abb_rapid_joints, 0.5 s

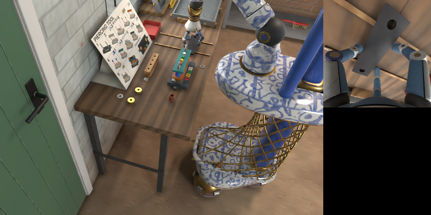R joints 24 56 -23 99 35 33 -68, 412 -311 786, -2 0 -100, 100 0 -2, 77, tips 0 -46 146, 40 23 147, -40 23 147. Torso joints 573. Base. Camera 231 1048 1745, 15 -64 -75, -96 -29 5
MoveAbsJ [23.8,55.9,-23.0,99.2,35.1,33.3,-68.0], vmax, fine, tool0;
g_MoveTo 77.0;
Set_thumb [0.0,-46.2,146.2];
Set_index [40.4,23.3,146.5];
Set_middle [-40.5,23.2,146.6];
Set_torso [572.8];
Set_base [0.0,0.0,0.0];

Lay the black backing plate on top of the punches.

MoveAbsJ [24.2,56.7,-22.4,98.9,35.4,32.6,-68.2], vmax, fine, tool0;
g_MoveTo 69.0;
Set_thumb [0.0,-45.4,147.3];
Set_index [33.2,19.0,146.7];
Set_middle [-38.4,22.2,146.7];
Set_base [0.1,0.0,0.0];
